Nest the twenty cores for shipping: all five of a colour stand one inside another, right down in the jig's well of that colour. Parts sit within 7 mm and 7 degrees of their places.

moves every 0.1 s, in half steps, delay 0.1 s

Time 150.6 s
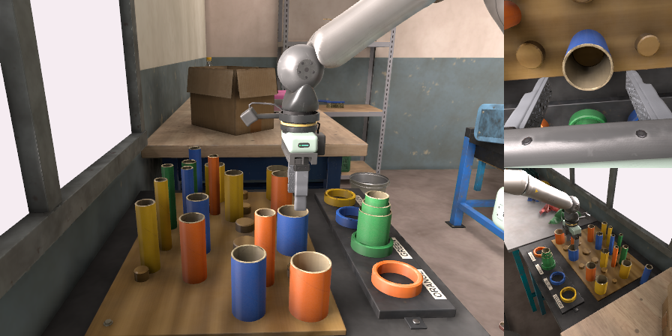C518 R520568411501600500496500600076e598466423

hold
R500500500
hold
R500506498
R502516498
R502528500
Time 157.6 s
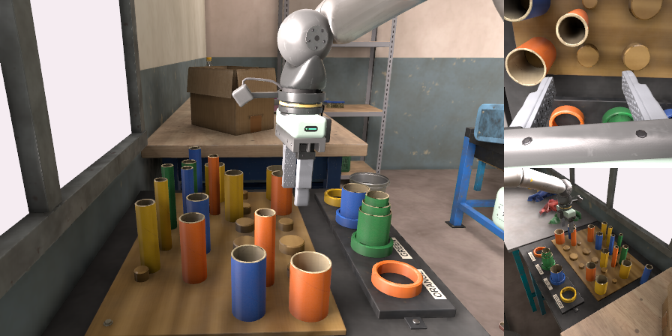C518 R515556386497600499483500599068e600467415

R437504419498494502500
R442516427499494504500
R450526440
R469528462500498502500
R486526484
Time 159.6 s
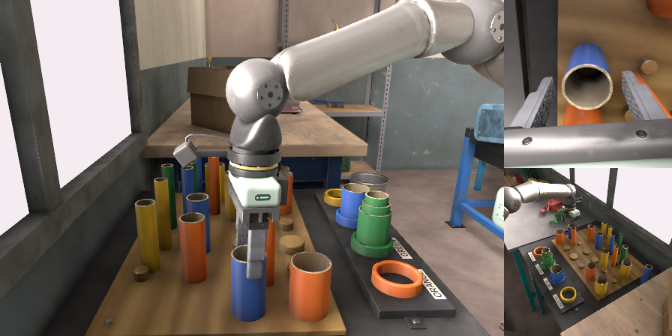C518 R499572366495600499478500598068e583494401

hold
hold
R500500500500500500497
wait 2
R500486500500500500496
R500470500500500500509
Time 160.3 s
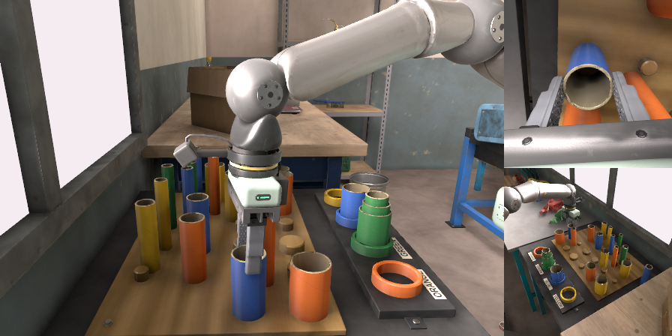C518 R499572366495600499477500597048e583494401

R500454500
R500444500
R502428502
R505414507500502500500
R514406516
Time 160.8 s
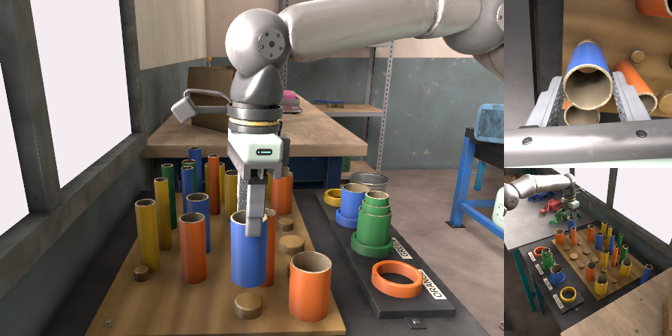C518 R500556366495600499478500597048e585490402

R524406529500502500500
R536414546500504500500
R546430559
R554450572500504498500
R561468579500506498500
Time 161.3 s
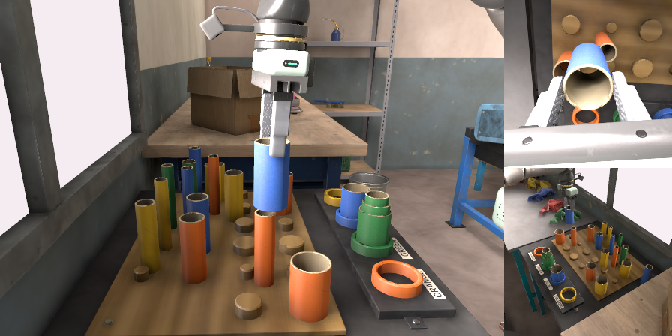C518 R509533378494600499480500598048e595473409

R563484583500506500500
R565496582502506500500
R565508582502506498500
R565514582500506498500
R565518582500506500500
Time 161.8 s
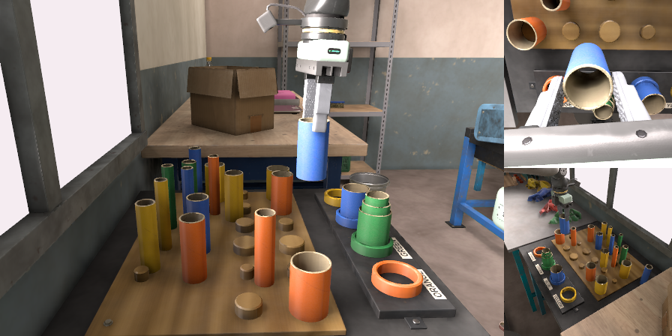C518 R527532401495600500486500599048e614455421

R563520583502506500500
R563522583502506500500
R563524583500506500500
R563528581500506498500
R558534575500504498500
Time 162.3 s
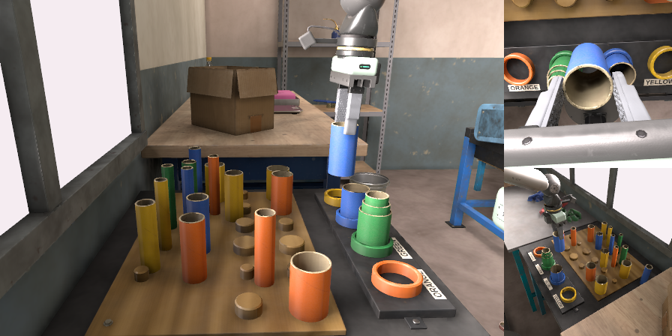C518 R545538424494600500492500600048e630446430

R551540566500504500500
R541540551502504500500
R522534529
R507524511
R502512502
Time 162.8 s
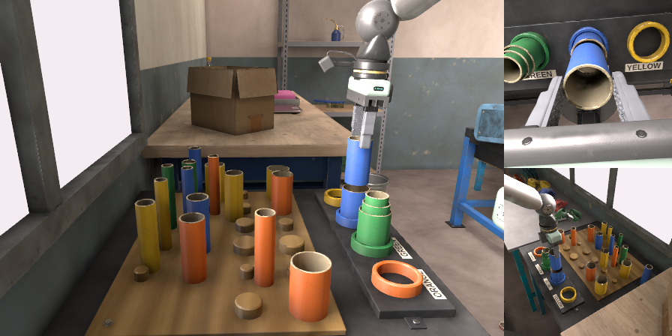C518 R555548438495600501495499600048e637444433

hold
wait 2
R498502500
R498506500
R500510500
R500514500
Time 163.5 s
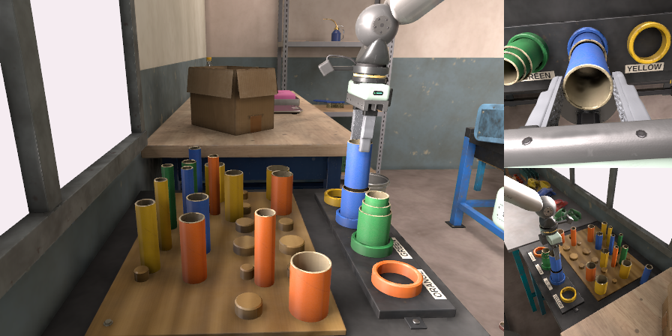C518 R555550438495600501495499600048e636444433

R500524500
R500534500
R500546500
R500558500
R500562500
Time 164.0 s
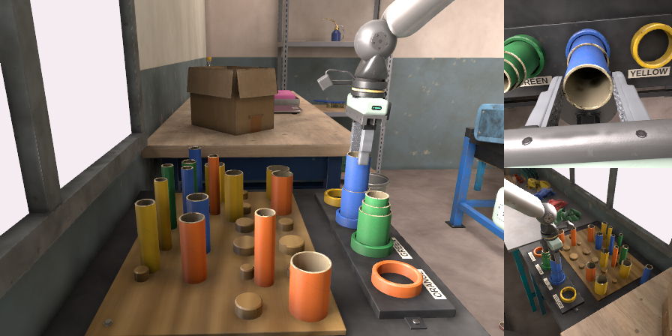C518 R555558438495600501495499600048e631446433

R500558500
R500540500
R500520500
hold
R500502500
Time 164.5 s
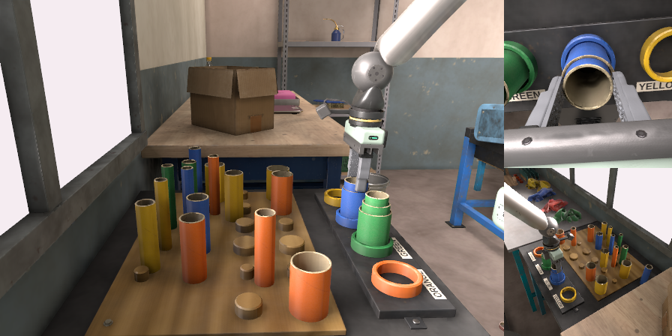C518 R555570438495600501495499600048e623449433

hold
hold
R500500500500500500516
hold
hold
hold
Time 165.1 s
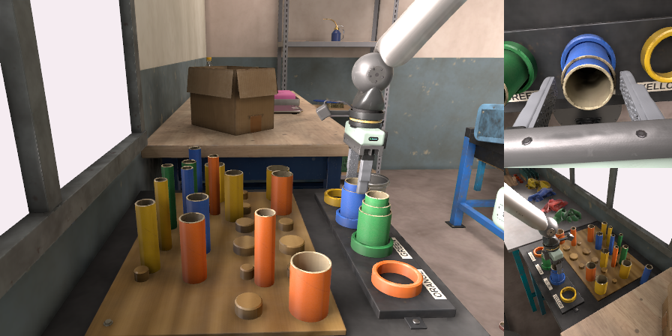C518 R555571438495600501495499600064e623449433

R500494500
R500482500
R492470497
R477462491498500502500
R454464484499500504495
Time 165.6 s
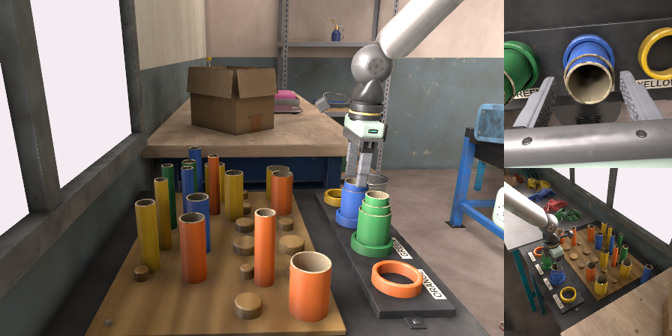C518 R554566437495600501495499600064e625448433

R426470475499500506500
R409480467501500506500
R405486464501500506500
R403488464499500508500
R401490464499500508500
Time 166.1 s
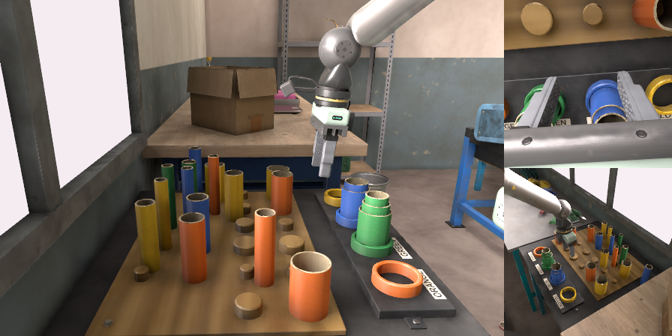C518 R532559429489599500495499600059e617452431

R403492464499500508500
R403494464499500508500
R401494464499500508500
R401496464499500510500
R403498464499500510500
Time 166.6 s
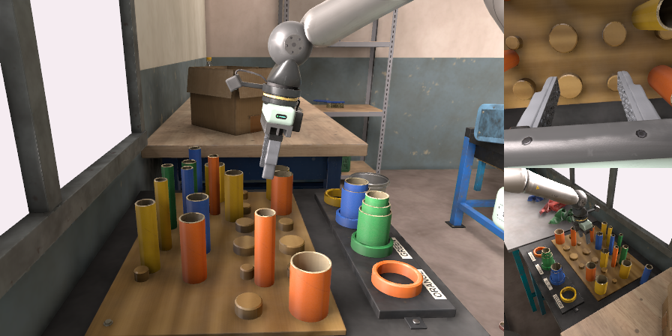C518 R504557419482598500495500600059e600464427

R403498464499500508500
R405500466499500508500
R413502469499500508500
R432504476499500506500
R456508486499500504500
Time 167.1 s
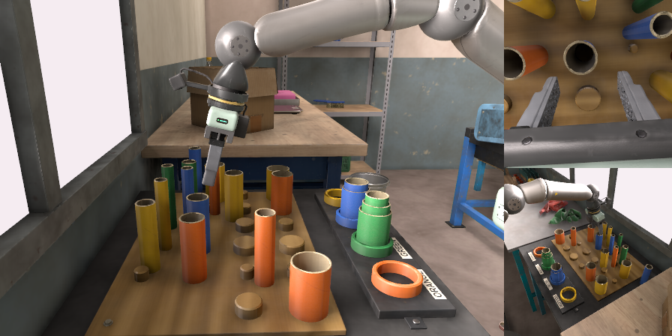C518 R479557410476597499495500600059e583485422

R477506491
hold
R500500500500500502500
hold
R500498500
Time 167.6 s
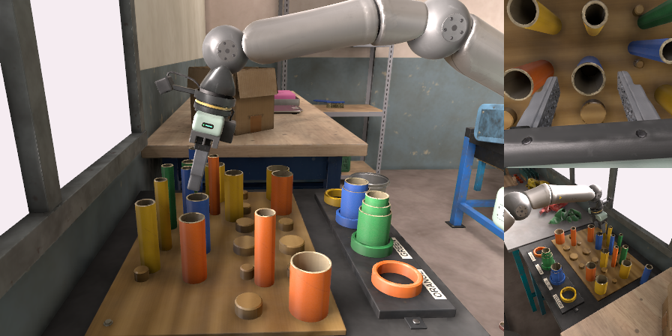C518 R475558409474597499495500600059e579493421

hold
R500502500
R500512500
R498522500
R498532500
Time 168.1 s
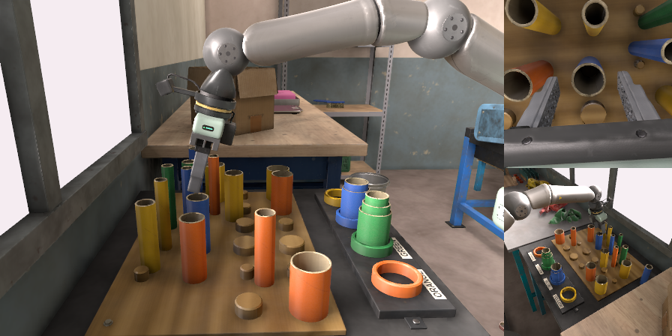C518 R475559409474597499495500600059e579492421

R500538500
R502532500
R500520498
R500510498
R500504500
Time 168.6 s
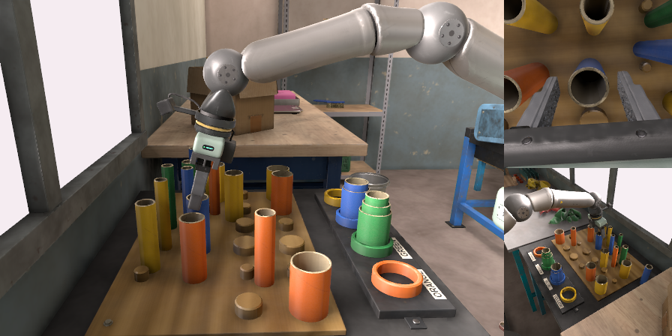C518 R475567409474597499495500600059e578495421

hold
R500498500500500500479
hold
R500500500
hold
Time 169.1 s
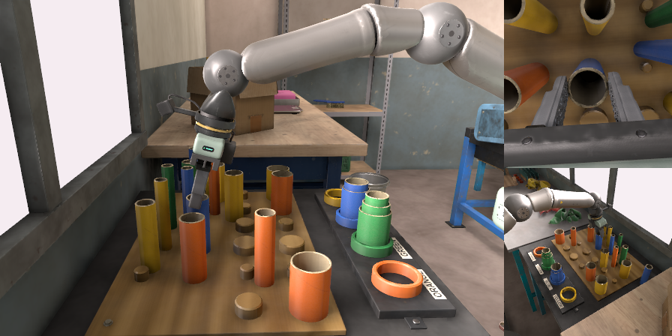C518 R475568409474597499495500600040e578495421

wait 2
R500486500
R500470500
R500454500
R504448501
R532452512
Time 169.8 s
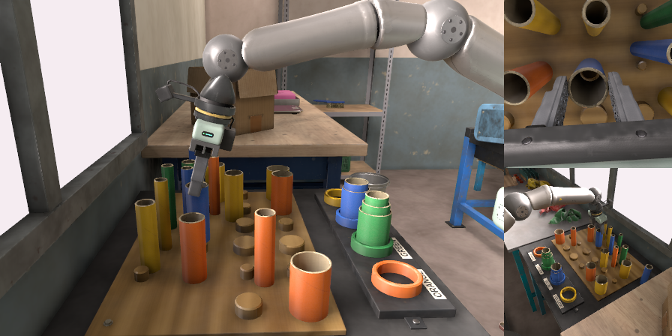C518 R475560409474597499495500600040e579493421

R562458524
R582464530
R591470531
R593472534
R593472536
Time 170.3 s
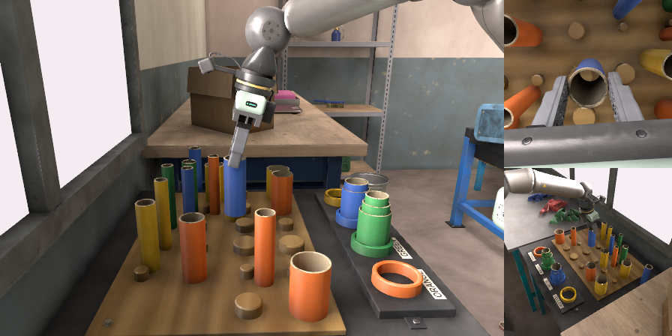C518 R494550416474596499495500600040e594471424

R595474534
R595476534
R595478534
R595478534
R595478534
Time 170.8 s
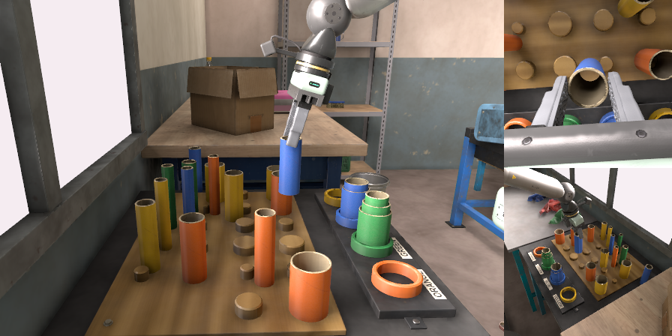C518 R521543425474596499495500600040e617452429

R593478534
R593482536
R593486534
R583494532498500498500
R568502526
